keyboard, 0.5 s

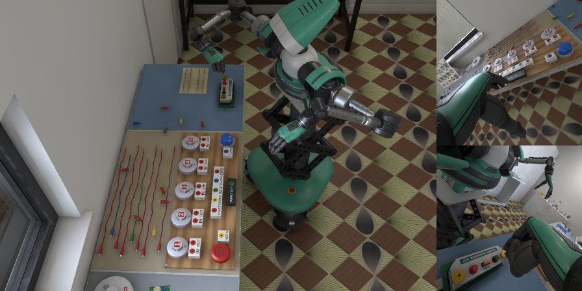R -29 1399 1648, 23 96 -15, 61 -26 -75, 0, tips 21 44 80, 17 47 124, 6 44 74, -10 40 66, -22 39 60. L 221 1318 1100, 0 100 0, 98 0 20, 96, tips 15 12 123, 21 -106 124, 4 -106 125, -13 -107 122, -28 -104 102. Base. Camera 1563, -3 77 64, 100 4 0

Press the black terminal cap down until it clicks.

R> d4 r51 w41 i4 e29 j3
